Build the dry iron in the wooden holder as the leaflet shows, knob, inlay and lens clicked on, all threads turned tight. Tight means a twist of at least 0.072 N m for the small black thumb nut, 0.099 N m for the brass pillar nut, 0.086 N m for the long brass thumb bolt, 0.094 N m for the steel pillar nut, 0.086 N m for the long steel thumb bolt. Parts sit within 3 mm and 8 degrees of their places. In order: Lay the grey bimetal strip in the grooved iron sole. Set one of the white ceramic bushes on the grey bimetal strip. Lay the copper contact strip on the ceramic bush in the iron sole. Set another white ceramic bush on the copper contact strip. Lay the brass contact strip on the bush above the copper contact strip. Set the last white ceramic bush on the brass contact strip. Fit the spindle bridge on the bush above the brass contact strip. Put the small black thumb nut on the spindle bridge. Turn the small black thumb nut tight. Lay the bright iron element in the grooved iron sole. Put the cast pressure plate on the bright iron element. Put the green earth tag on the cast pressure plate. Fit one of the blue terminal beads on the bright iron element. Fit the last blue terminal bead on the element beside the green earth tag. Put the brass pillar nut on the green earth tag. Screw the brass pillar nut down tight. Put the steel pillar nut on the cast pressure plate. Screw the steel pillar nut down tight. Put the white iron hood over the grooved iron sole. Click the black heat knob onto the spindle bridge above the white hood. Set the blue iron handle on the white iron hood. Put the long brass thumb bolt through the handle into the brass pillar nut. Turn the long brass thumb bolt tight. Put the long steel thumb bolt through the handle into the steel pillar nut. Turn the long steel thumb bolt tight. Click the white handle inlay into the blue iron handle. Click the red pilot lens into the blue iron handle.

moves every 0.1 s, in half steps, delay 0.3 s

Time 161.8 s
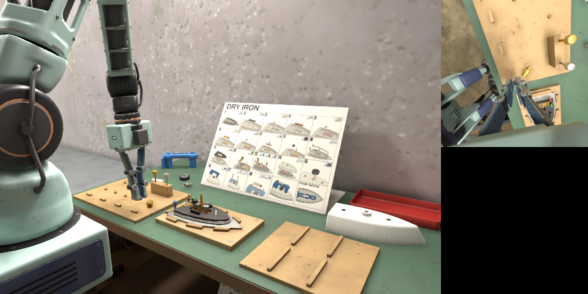C514 R445575441507600495559500581010e449438390

R598490509500502498500
R568496506
R538500504
R514504502
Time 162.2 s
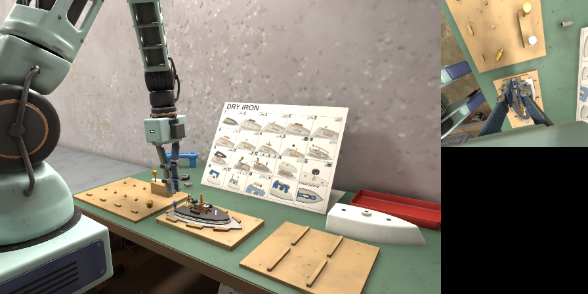C514 R467572443506600495560501580010e458439387

R504506500
R500506500
hold
hold
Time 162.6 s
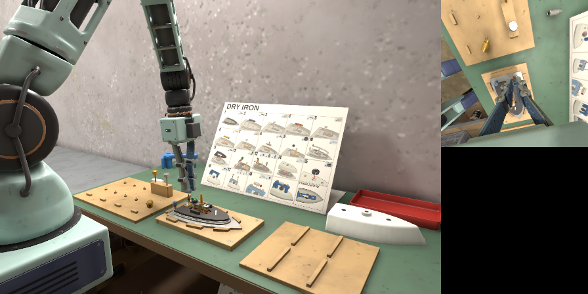C514 R475573444507600495560500580010e462441386

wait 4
R498500502
hold
R498502502
R498504502
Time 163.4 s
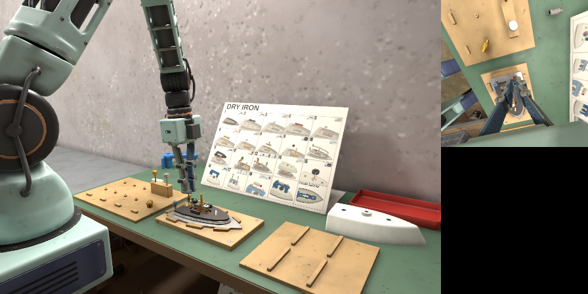C514 R475573444507600495560500580010e462441387

R498504500
R500506500
R500506500
R500504500
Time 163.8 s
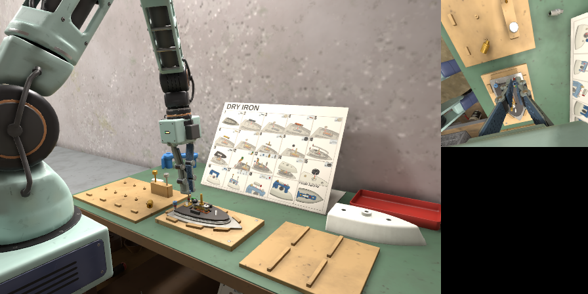C514 R474574445507600495560500580010e462441387

hold
hold
R500508500
R500516500
R500512500
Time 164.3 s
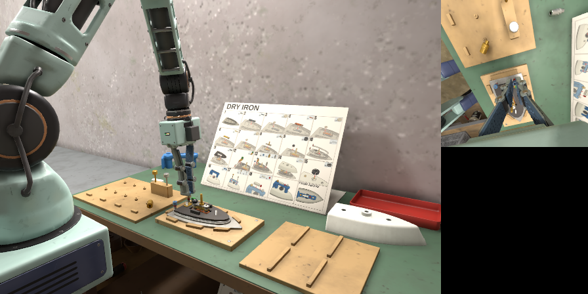C514 R474575445507600495561500580010e462442388

hold
hold
R500500500500500500510
R500500500500500500508
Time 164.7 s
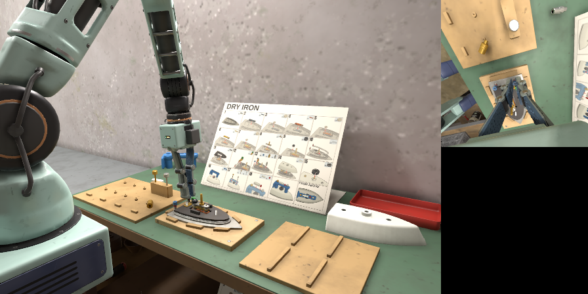C514 R474577445507600495560500580010e463442389

hold
hold
R498488500498502500500
R494466501498504500500
